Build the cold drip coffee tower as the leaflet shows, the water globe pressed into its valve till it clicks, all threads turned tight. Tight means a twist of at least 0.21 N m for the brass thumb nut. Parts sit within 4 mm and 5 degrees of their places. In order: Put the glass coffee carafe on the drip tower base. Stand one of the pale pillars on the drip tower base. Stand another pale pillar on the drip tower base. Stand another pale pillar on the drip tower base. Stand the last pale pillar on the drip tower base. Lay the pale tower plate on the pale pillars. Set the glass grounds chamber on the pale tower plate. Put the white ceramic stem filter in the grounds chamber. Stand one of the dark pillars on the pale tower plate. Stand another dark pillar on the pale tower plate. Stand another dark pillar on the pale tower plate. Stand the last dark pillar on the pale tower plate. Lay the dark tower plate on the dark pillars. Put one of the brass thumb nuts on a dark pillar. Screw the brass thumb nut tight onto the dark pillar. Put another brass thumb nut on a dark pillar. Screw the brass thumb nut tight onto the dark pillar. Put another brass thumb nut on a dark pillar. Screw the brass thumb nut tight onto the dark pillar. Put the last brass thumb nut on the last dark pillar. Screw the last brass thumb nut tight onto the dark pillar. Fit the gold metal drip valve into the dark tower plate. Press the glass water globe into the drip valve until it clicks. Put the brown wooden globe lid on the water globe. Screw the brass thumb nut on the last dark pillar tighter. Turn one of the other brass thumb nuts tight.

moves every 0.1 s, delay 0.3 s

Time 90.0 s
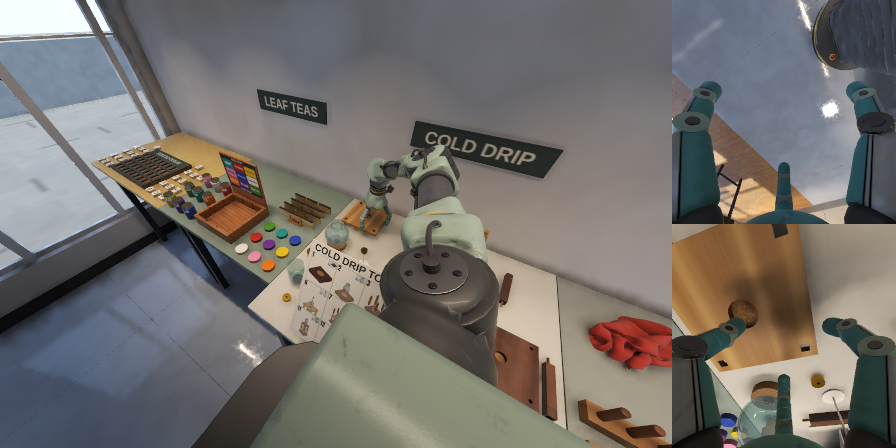C543 R540660420499600504520504402096t500444647i548528647m452528647e557567358 L412583122500600500555500583142t500582647i571459647m429459647e382526184 E443543

R500517498e484510504
R500512499500500500500e488511502
R500508499
hold
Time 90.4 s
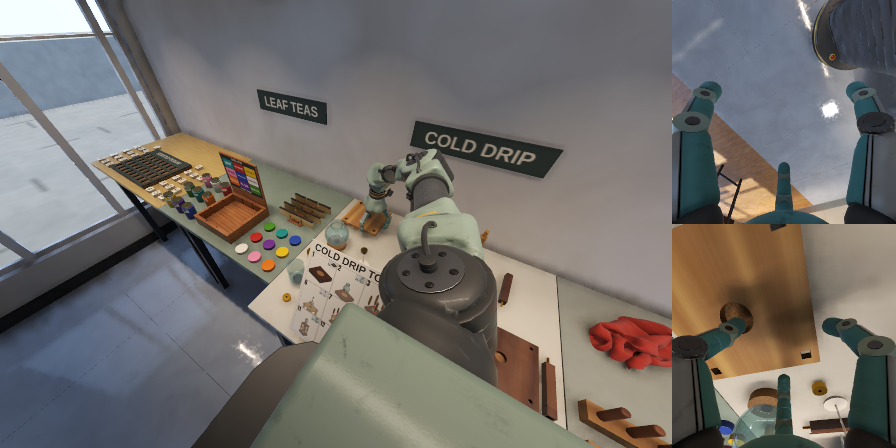C543 R540666419499600504520504402096t500444647i548528647m452528647e555569358 L412583122500600500555500583142t500582647i571459647m429459647e381526184 E443543

hold
hold
Rt500505500i496498500m503498500
Rm504498500
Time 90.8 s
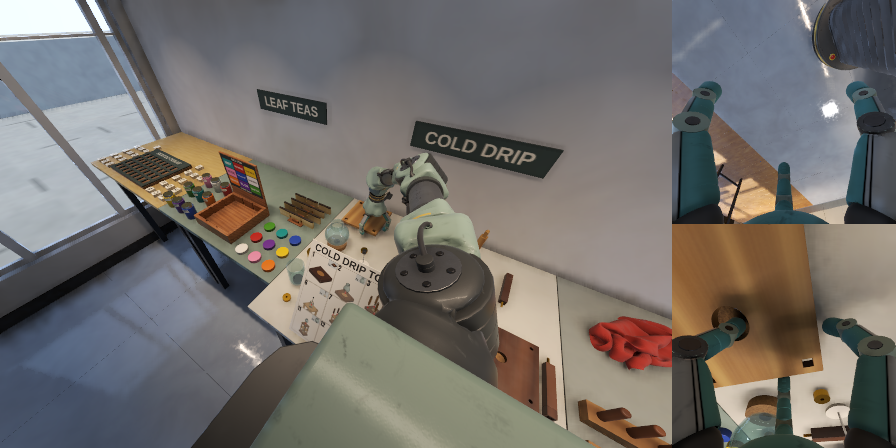C543 R541669420499600504520504402096t500444647i548528647m452528647e552572358 L412583122500600500555500583142t500582647i571459647m429459647e382526184 E443543

Rt500505500i496497500m504498500
Rt500504500i496497500m504498500
Rt500504500i496497500m504498500
Rt500504500i496498500m504497500
R500499498t500505500i500501500m504497500
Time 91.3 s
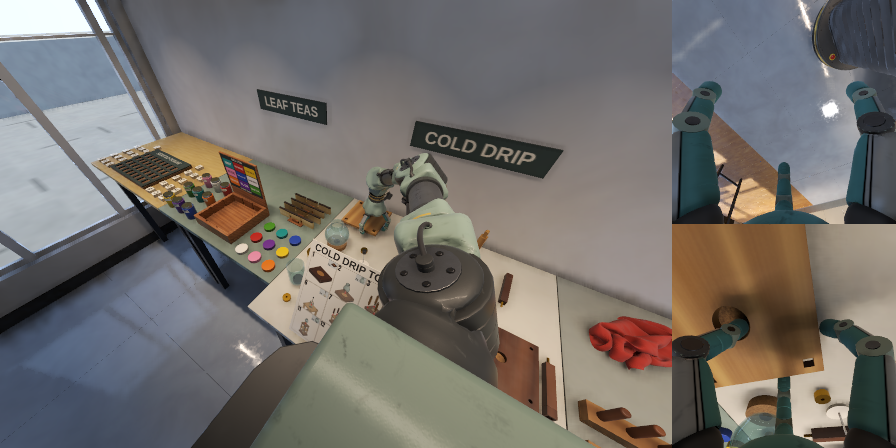C543 R540669420499600504520504402089t500448647i545526647m455526647e552572358 L412583122500600500555500583142t500582647i571459647m429459647e382526184 E443543

Rt500501500i499499500m501499500
Rt500508499i489493499m511494499
Rt500516497i478487495m521488495
Rt500522496i472484493m527485493
Ri474485493
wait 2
R500495498m525485493
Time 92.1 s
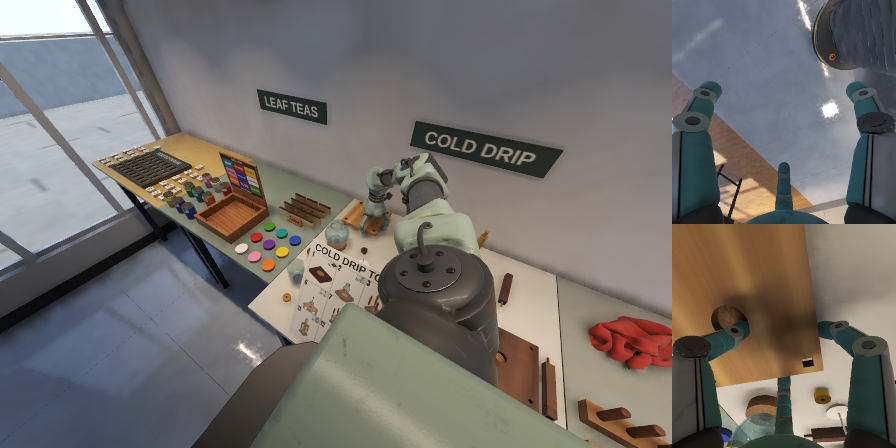C543 R540669420499600504520504402080t500451646i541524646m460524647e552572358 L412583122500600500555500583142t500582647i571459647m429459647e382526184 E443543

R500490498
R500483498
R501474498500501500500
R501457489500505500500
R502441479500510500500
R504430470500517500500
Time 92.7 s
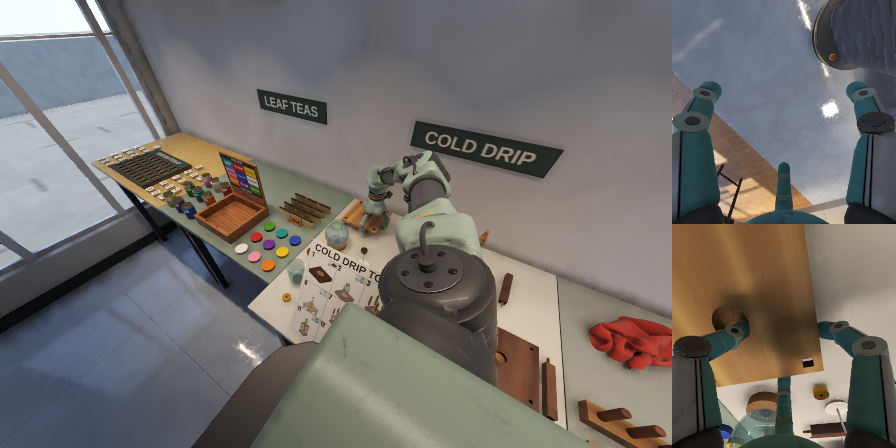C543 R540666419499600503520504402079t500451646i541524646m460524647e553571358 L412583122500600500555500583142t500582647i571459647m429459647e382526183 E443543

R508426465500522500500
R512425462500529500500
R518427460500535500500
R524432458500543500500
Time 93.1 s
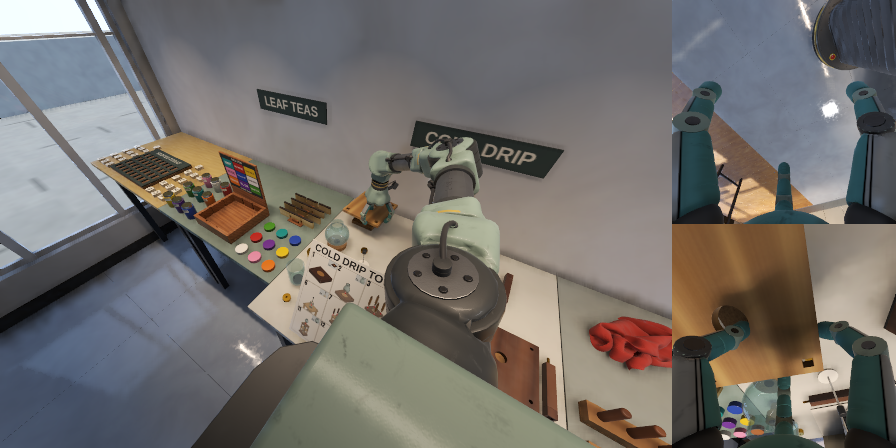C543 R541649413500600503508503400079t500451646i541524646m460524647e567561354 L412583122500600500555500583142t500582647i571459647m429459647e382526183 E443543

R531439457500549500500i475484493e545493463
R537450457499553500500e541491461
R542461457499555500500e537489462
R546474459499556499500e534485461
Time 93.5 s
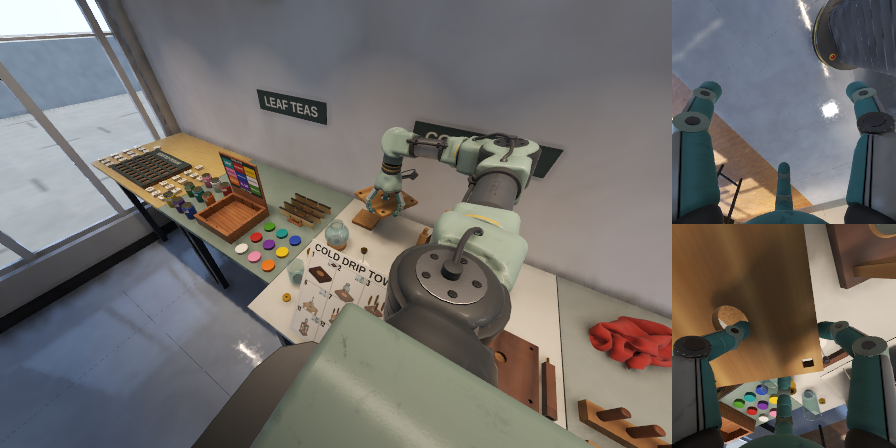C543 R546626400501600503468503405079t500451646i541524646m460524647e585556343 L412583122500600500555500583142t500582647i571459647m429459647e381526184 E443543

R548485461500557499500e532484459
R553497463500557499500
R556507464500556499500
R554514468500545499500
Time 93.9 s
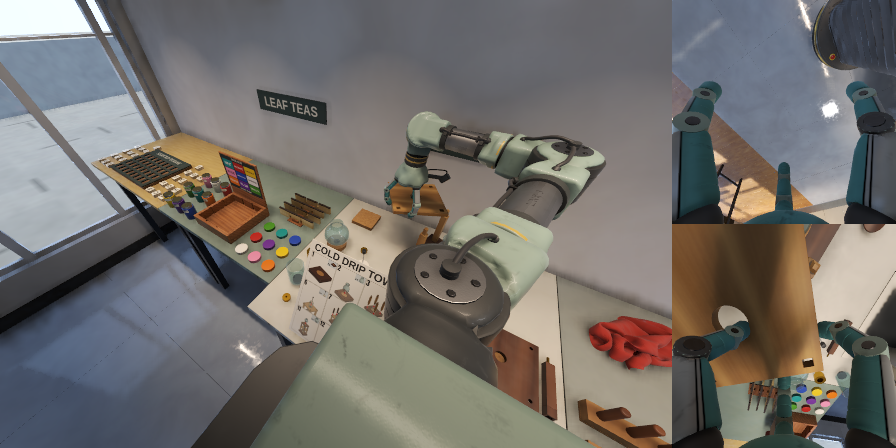C543 R560615387502600502420503441079t500451646i541524646m460524647e598553331 L412583122500600500555500583142t500582647i571459647m429459647e381526184 E443543

R547518473500533499500e518497467
R532514482500518499500e512502477
R517508490500509499500
hold
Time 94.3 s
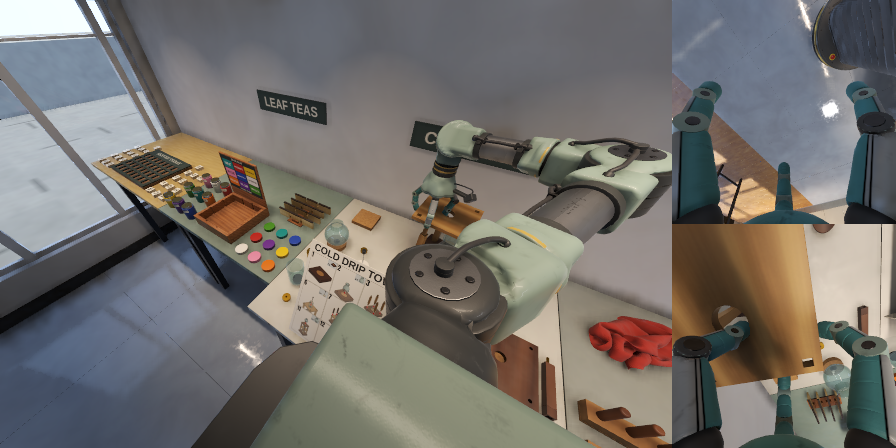C543 R577617377503600500400503495079t500451646i541524646m460524647e607548317 L412583122500600500555500583142t500582647i571459647m429459647e381526184 E443543

R501499498i476483493m524484493
hold
hold
R500502498500500499500
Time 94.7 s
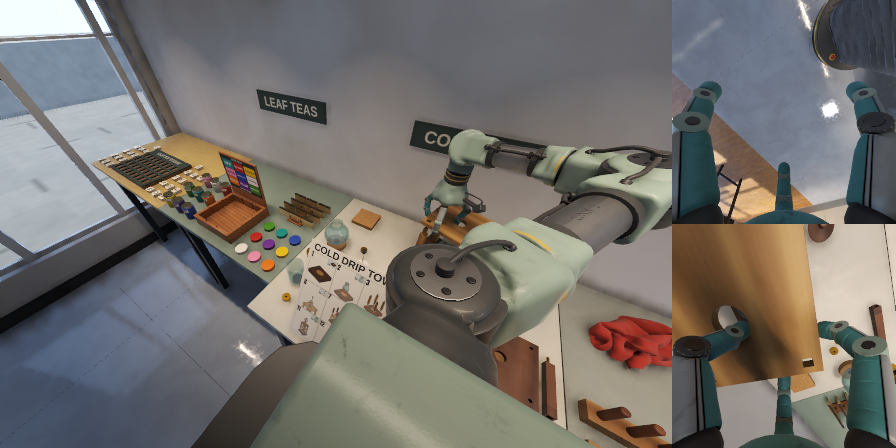C543 R583620374504600500400504506079t500451646i541524646m460524647e610548311 L412582122500600500555500583142t500582647i571459647m429459647e381526185 E443543

R500507498500500498500
R500508499
R500506499
hold
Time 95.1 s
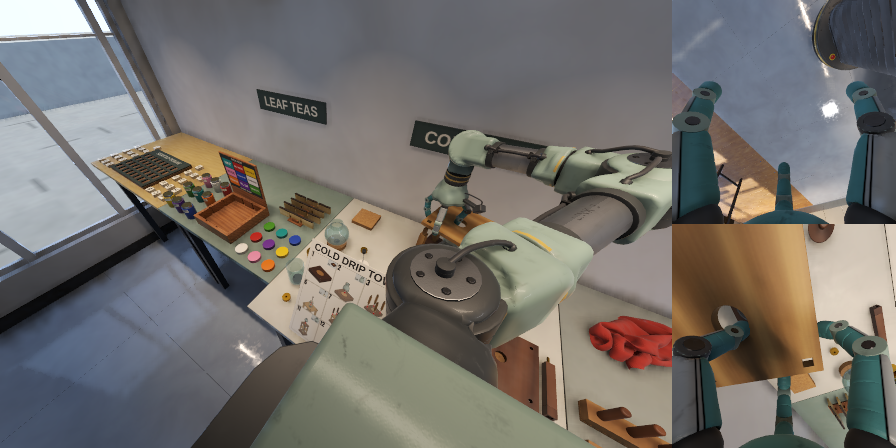C543 R583621373504600499400504506079t500451646i541523646m460523646e610548311 L412582122500600500555500583142t500582647i571459647m429459647e381526184 E443543

hold
hold
hold
R500498499
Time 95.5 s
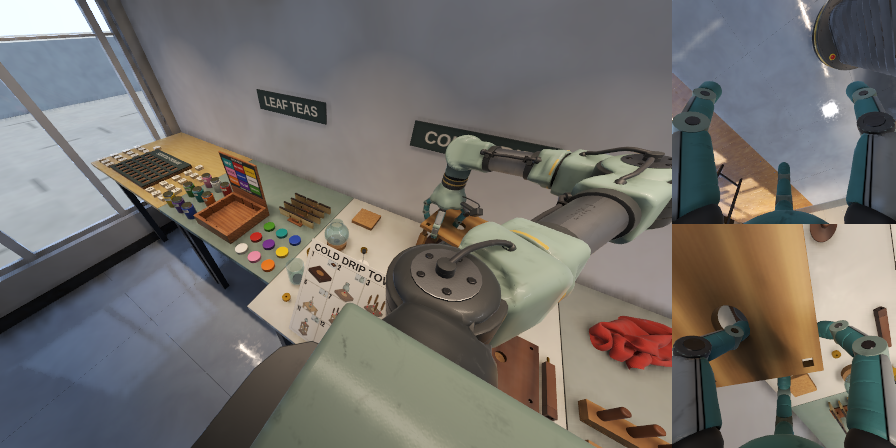C543 R583624373505600499400505506079t500451647i541523646m460523646e610549312 L412582122500600500555500583142t500582647i571459647m429459647e381526184 E443543

R500499500501500499500
R500501500
R500504499
R501506499
R501508498
R501509499500500500500
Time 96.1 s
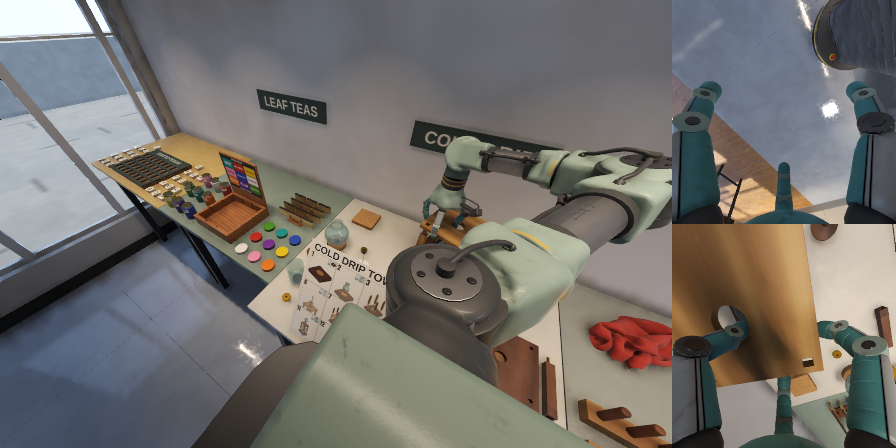C543 R583624374506600500400506506079t500451647i541523646m460523646e610549312 L412582122500600500555500583142t500582647i571459647m429459647e381526184 E443543

R500509499e500508501
R500510499m523483493
R500509499
R500508498
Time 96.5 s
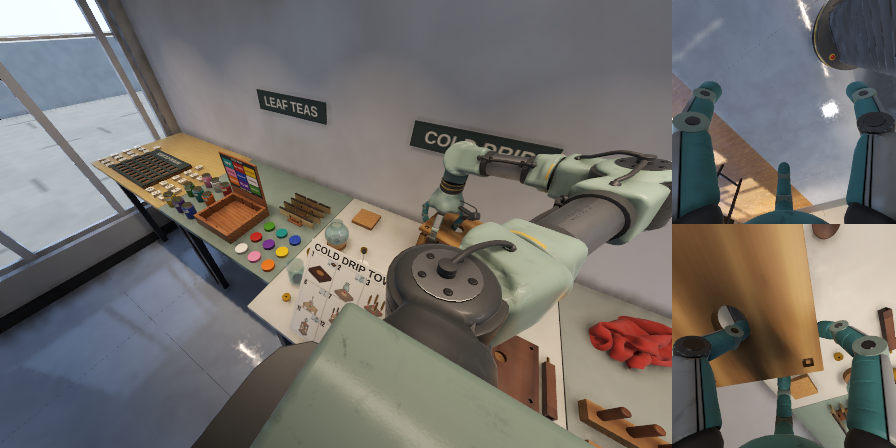C543 R583627374506600500400506506079t500451647i541523646m460523646e609550312 L412582122500600500555500583142t500582647i571459647m429459647e381526184 E443543

R500505498
hold
hold
hold
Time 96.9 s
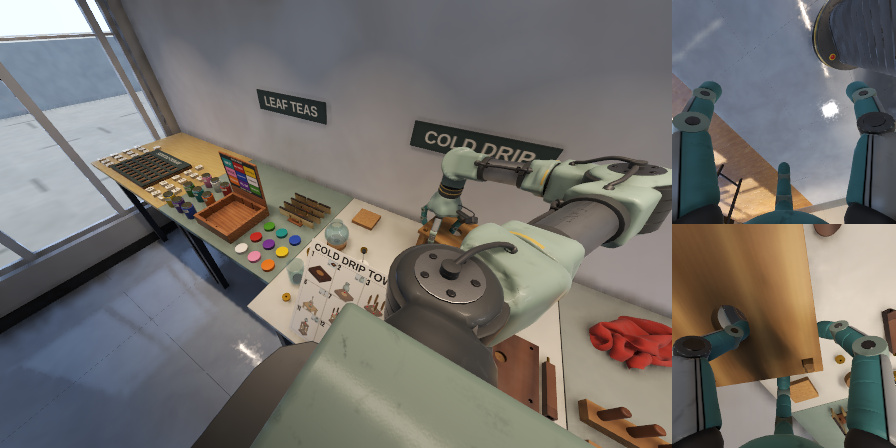C543 R583631374505600500400505506079t500451647i541523646m459523646e609552313 L412582122500600500555500583142t500582647i571459647m429459647e381526184 E443543

R501500499t500516498i482487496m518488496
Rt500506499i494496499m506496499
Rt500499500i501500500m499500500
Rt500498500i502501500m498501500
Rt500497500i502501500m497501500
Rt500496500i503502500m497502500
Rt500494500i506504500m494504500
R500498499t500497500
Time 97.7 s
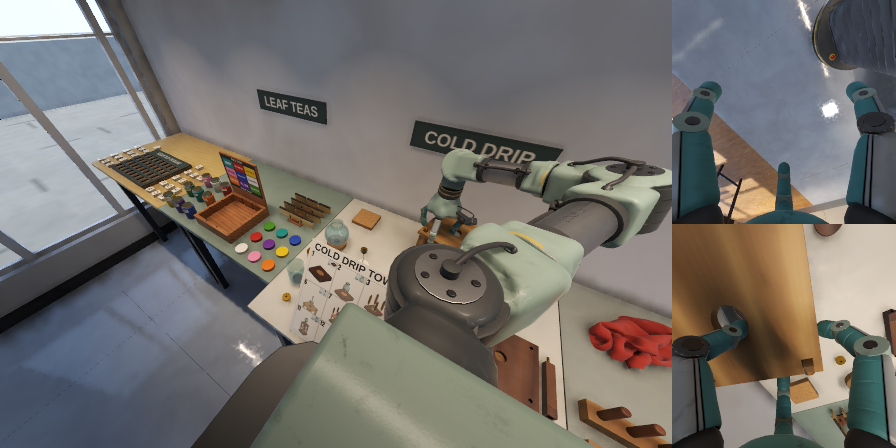C543 R583631374506600500400506506084t500448647i543524646m458524646e609553313 L412582122500600500555500583142t500582647i571459647m429459647e381526185 E443543

Ri503502500
hold
hold
R500494499
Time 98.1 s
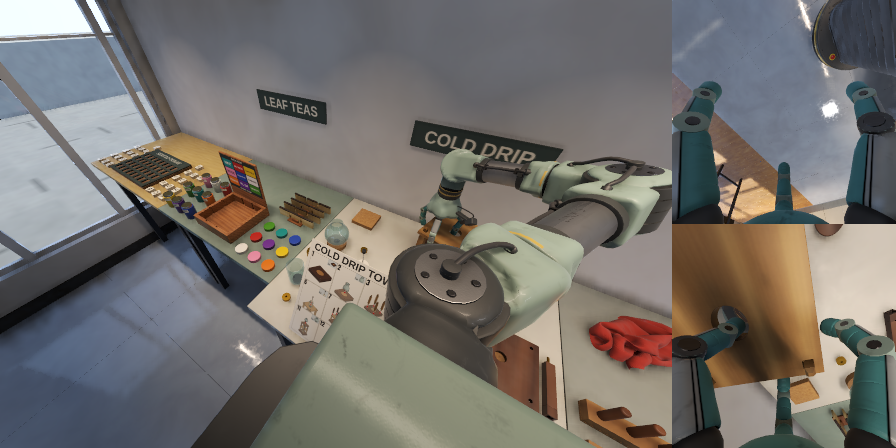C543 R583632374506600500400506506095t500443647i548527646m453527647e609553313 L412582122500600500555500583142t500582647i571459647m429459647e381526184 E443543

R500489499
R501480499
R497473499500499501500t500505500i496498500m504498500
R480467502499494501500t500506500i495498500m505498500e495487508
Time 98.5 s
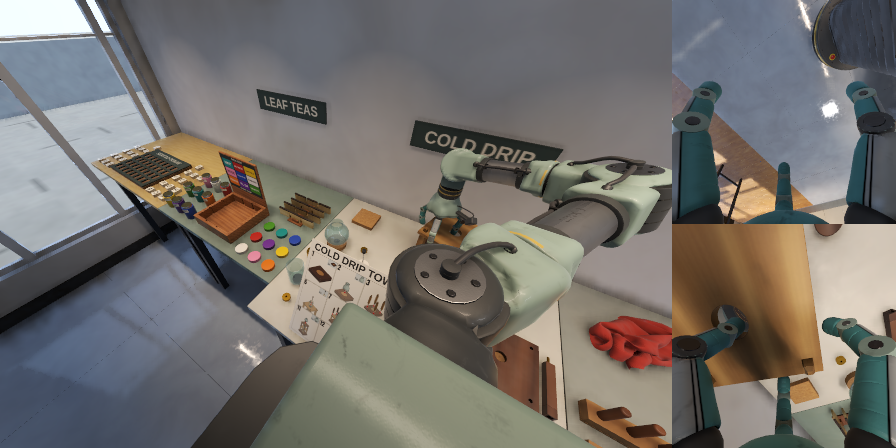C543 R583631374506600500400506506096t500443647i549528646m451528646e609553313 L412582122500600500555500583142t500582647i571459647m429459647e381526184 E443543

R460465505498488501500i495498500m505498500e489488519
R442468509497483501500t500503500i495498500m505497500e481490532
R432474512497481501500t500504500i495497500m504497500e475495540
R428483513498481502500t500504500m504498500e470499544
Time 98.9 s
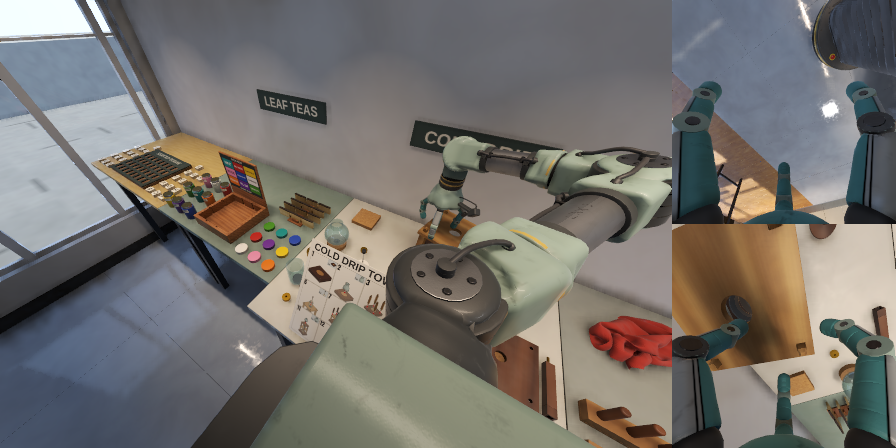C543 R580623374505600500400505503089t500448647i545526646m455526646e609549313 L412582122500600500555500583142t500582647i571459647m429459647e381526185 E443543

R426491513498481502500i497498500m503498500e466505546
R426499512499482502500t500509499i488493498m512493498e463511546
R426505511500482502500t500504500i495497500m505497500
R426510508501483502500t500499500i502501500m498501500
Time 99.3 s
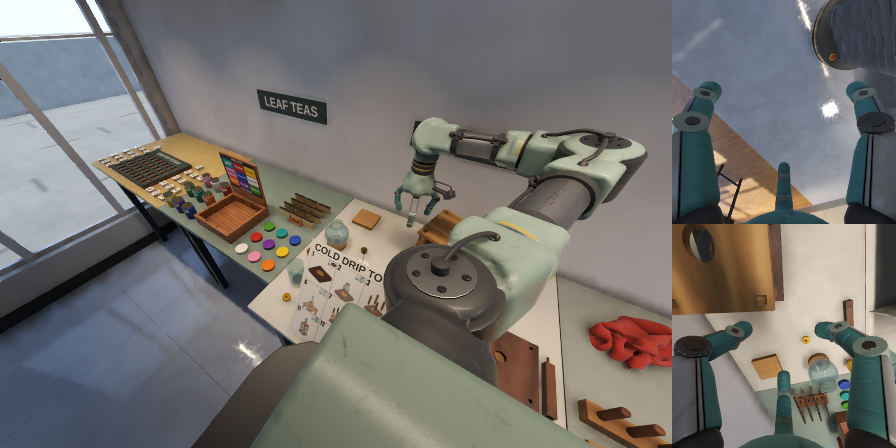C543 R558615378504600498402504482079t500452647i540523646m459524646e602547324 L412583122500600500555500583142t500582647i571459647m429459647e381526184 E443543

R427515505501483502500t500496500
R427520501501484502500t500497500
R428523497501484502500
R429526492501484502500
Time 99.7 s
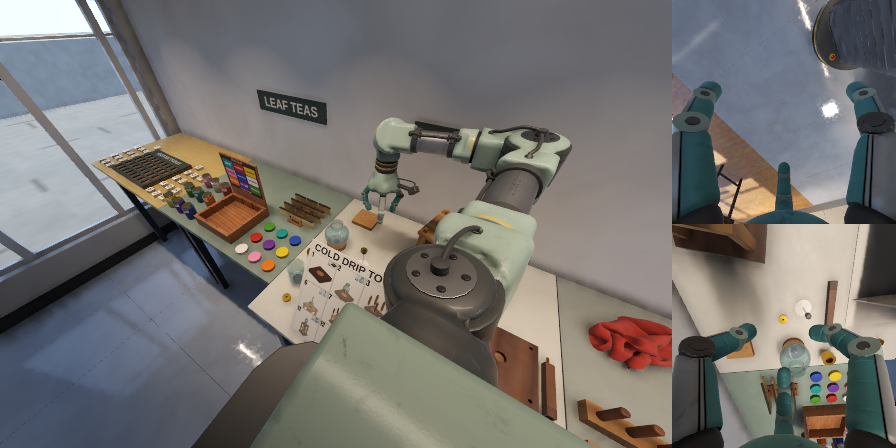C543 R534618382503600498407502463070t500456646i536521646m463521646e590551339 L412583122500600500555500583142t500582647i571459647m429459647e381526184 E443543

R431527487501484502500
R433529481501484502500
R435529476501484502500
R438530470501484502500
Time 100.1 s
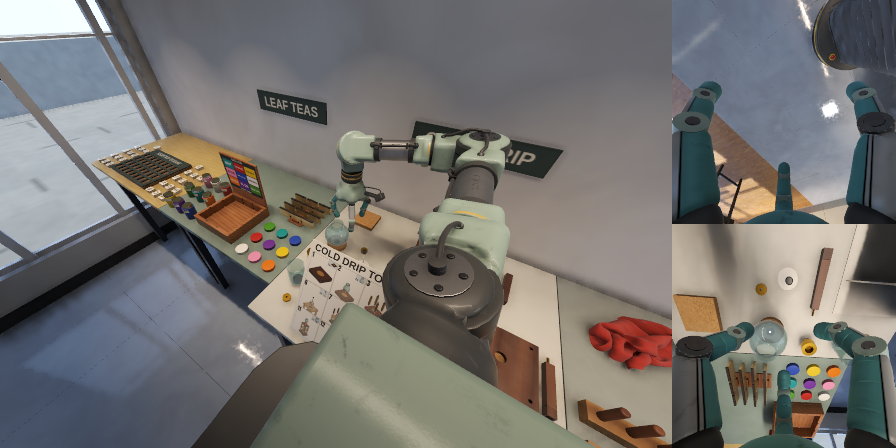C543 R511626382501600499415501447076t500454646i540523646m460523646e575556350 L412583122500600500555500583142t500582647i571459647m429459647e381526184 E443543

R440530465501485501500
R443529460501485501500
R446528456500486500500e448520510
R454523457500487500500
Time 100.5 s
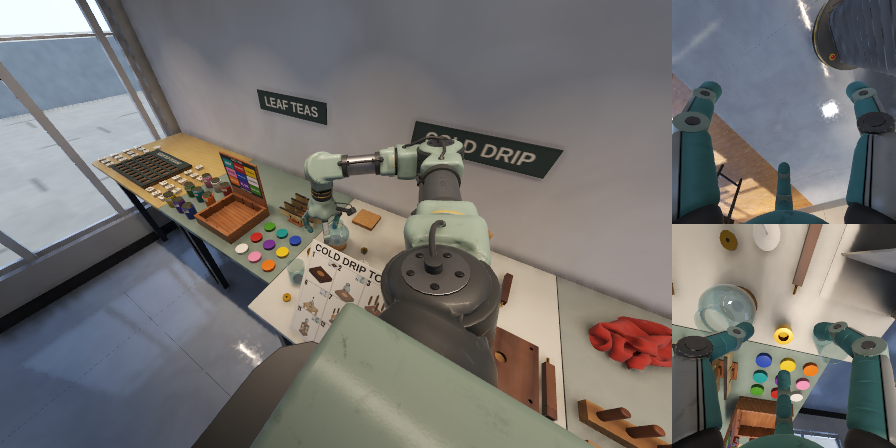C543 R490636374500600500426500432076t500454646i540523646m460523646e559562358 L412583122500600500555500583142t500582647i571459647m429459647e382526184 E443543

R464518463500490500500
R478510475
R490505486
R497501494500499501500
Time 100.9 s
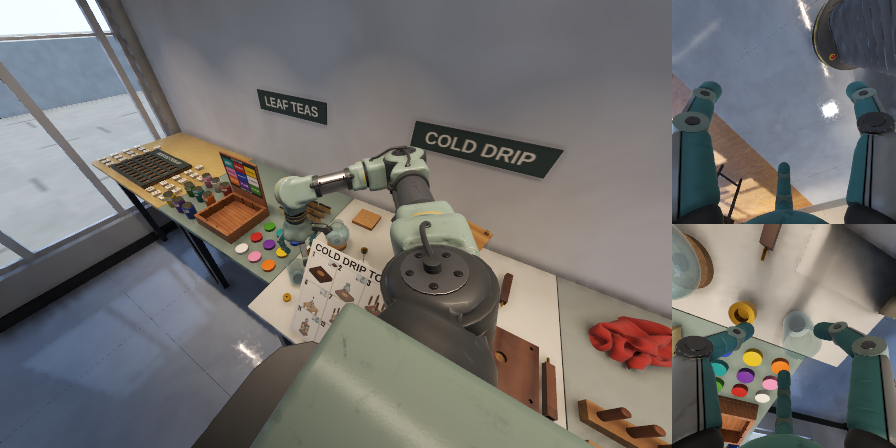C543 R473645361500600500438500422076t500454646i540523646m460523646e543569361 L413583122500600500555500583142t500582647i571459647m429459647e382526184 E443543

hold
hold
hold
hold
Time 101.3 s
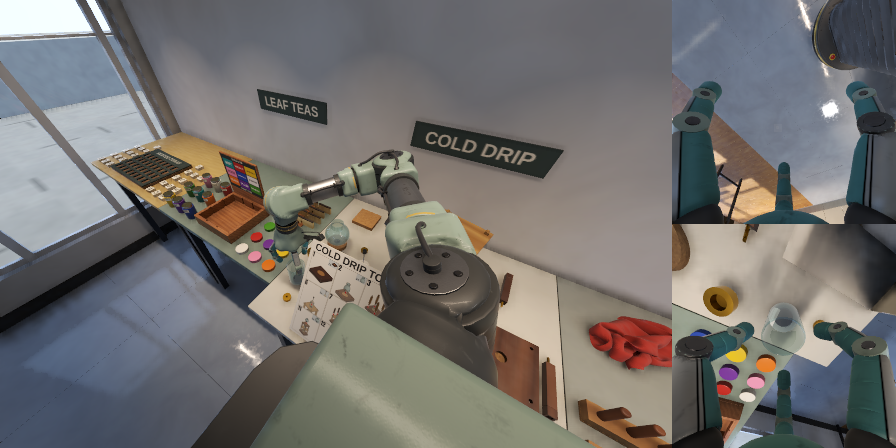C543 R469647356500600500441500420076t500454646i540523646m460523646e537571362 L413583122500600500555500583142t500582647i571459647m429459647e382526184 E443543

hold
R501499501
hold
R501499501
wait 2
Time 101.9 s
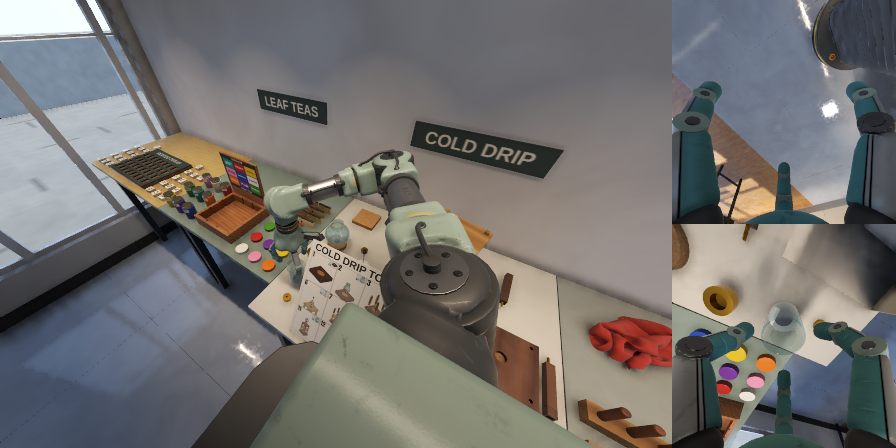C543 R469647357499600500441500419076t500454646i540523646m460523646e537571362 L412583122500600500555500583142t500582647i571459647m429459647e382526184 E443543

hold
R501509499500500499500
R501518498
R501522498
R501519499
R501513499
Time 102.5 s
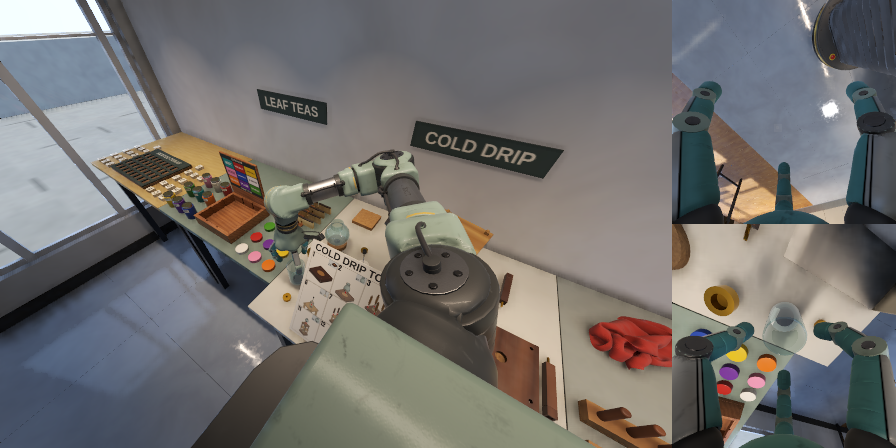C543 R468648357500600500441500420076t500454646i540523646m460523646e537571362 L412583122500600500555500583142t500582647i571459647m429459647e382526184 E443543

R501509499
hold
hold
hold
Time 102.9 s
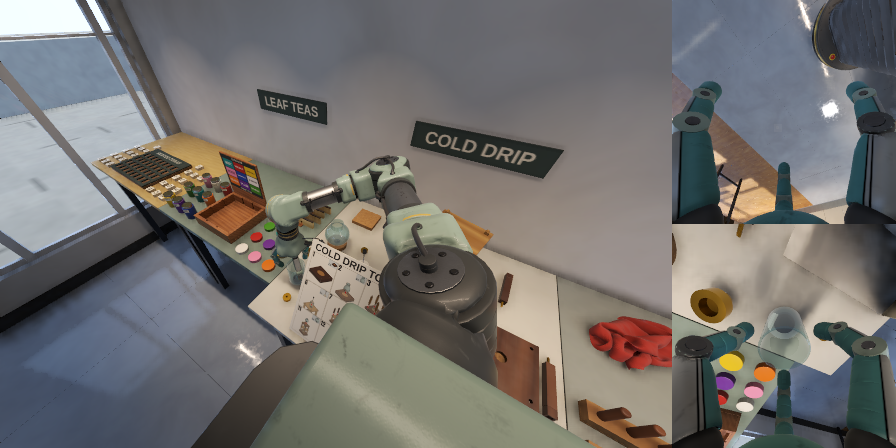C543 R469654357500600500441500420076t500454646i540523646m460523646e536574361 L412583122500600500555500583142t500582647i571459647m429459647e382526184 E443543

hold
Rt500505500i496498500m504498500
hold
Rt500505500
Rt500505500i496498500m504498500
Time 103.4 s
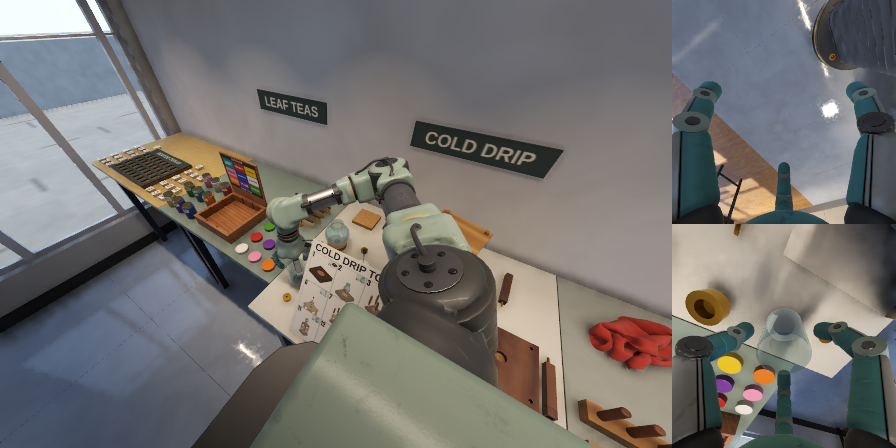C543 R469656357500600500441500420076t500454646i540523646m460523646e536575361 L412583122500600500555500583142t500582647i571459647m429459647e382526184 E443543

Rt500505500i496498500m504498500
Rt500505500i496498500m504498500
Rt500505500i496498500m504498500
Rt500505500i497498500m504498500
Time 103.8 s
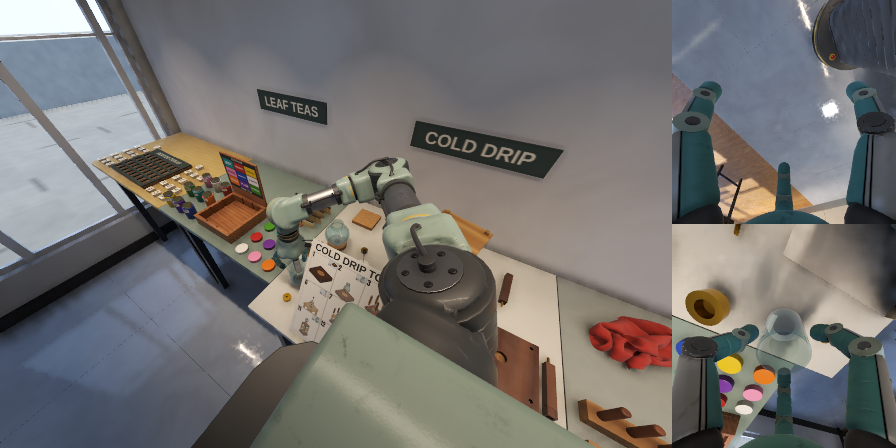C543 R469656357500600500441500420065t500460646i535521646m464521646e536575361 L412583122500600500555500583142t500582647i571459647m429459647e382526184 E443543

Rt500499500i497498500m504498500
Rt500499500i501500500m504497500
Rt500504499i496497499m504497499
Rt500510497i490494497m509495497
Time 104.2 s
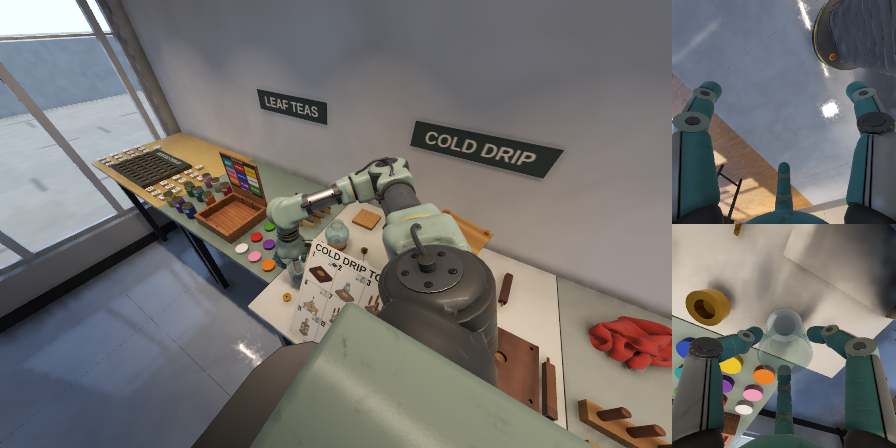C543 R469656357500600500441500420057t500465647i532519646m468519646e536575361 L412583122500600500555500583142t500582647i571459647m429459647e382526184 E443543

Rt500513496i485491495m513492495
Rt500512497i486492496
hold
Rm513493496
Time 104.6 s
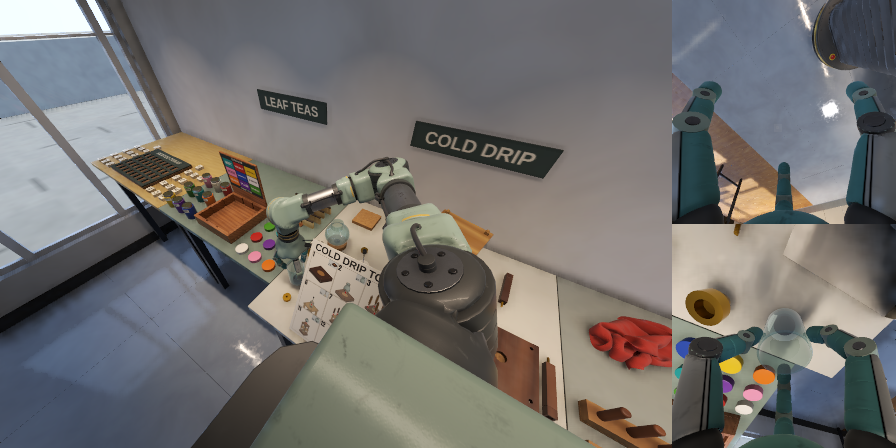C543 R469656357500600500441500420054t500466646i531518646m470517646e536575361 L412583122500600500555500583142t500582647i571459647m429459647e382526184 E443543

hold
hold
R501495499
R501492499
R501485500
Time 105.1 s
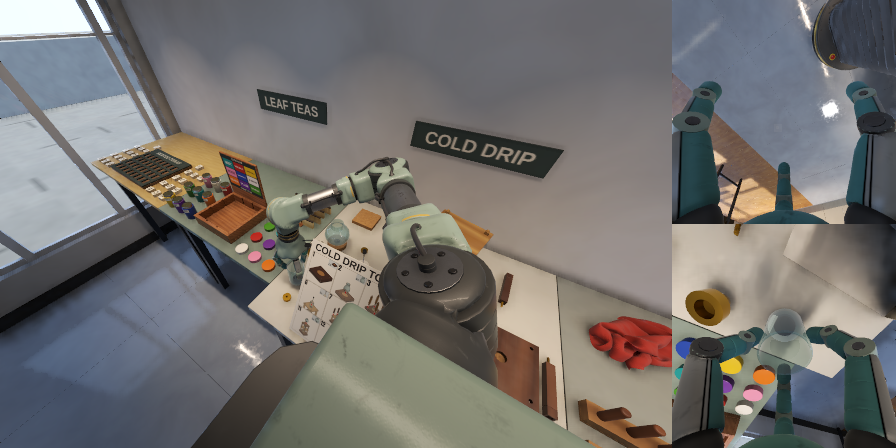C543 R469656357500600500441500420053t500466646i531518646m470517646e536575361 L412583122500600500555500583142t500582647i571459647m429459647e382526184 E443543

R503478501
R515465508
R529455515
R544449520
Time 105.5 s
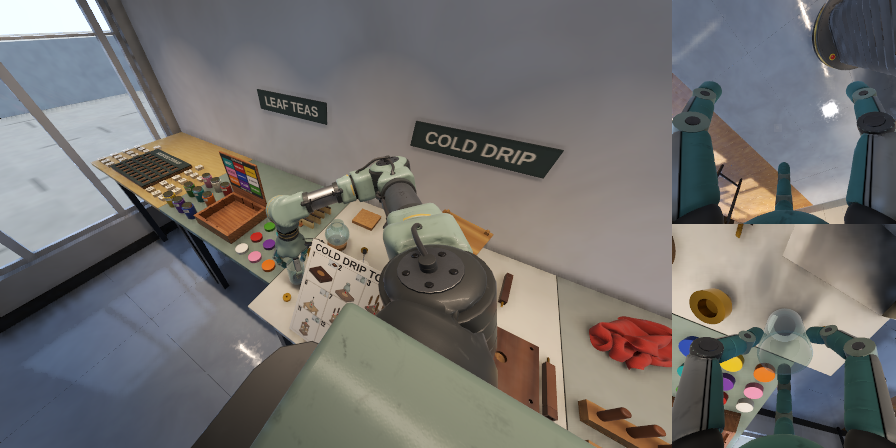C543 R469653357500600500441500420053t500466646i531518646m470517646e536574361 L413583122500600500555500583142t500582647i571459647m429459647e382526184 E443543

R553448520 L502499499
R558451519
R561453518500501500500
R563457516500506500500
